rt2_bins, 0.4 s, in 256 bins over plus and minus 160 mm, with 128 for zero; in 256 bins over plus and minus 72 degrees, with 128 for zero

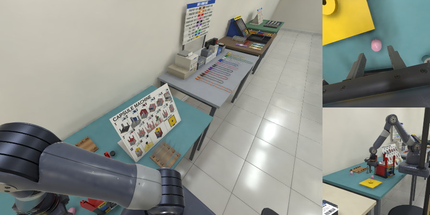R 378 295 827, 0 -1 -100, 100 -7 0, 50. Base. Camera -5 93 1560, 47 -54 -70, -75 -66 0

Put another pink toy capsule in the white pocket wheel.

0 129 130 105 129 129 128 138 128 128 128
